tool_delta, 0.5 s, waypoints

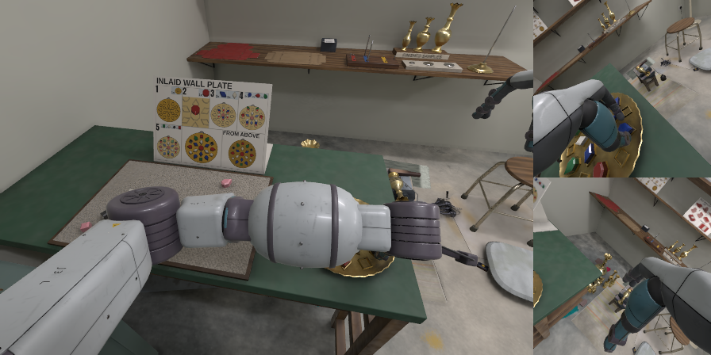R 552 294 501, 0 100 0, -11 0 99, 119, tips 21 -13 152, 30 130 154, 6 130 155. L 286 540 344, 1 100 4, -32 4 -95, 15, tips 21 -33 153, 23 -83 155, 8 -55 89. Base. Camera 1434, 0 67 74, 100 0 0

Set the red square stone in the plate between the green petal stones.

R500500500t500500500 L450511462499501507501t500501500i500499500m500500503
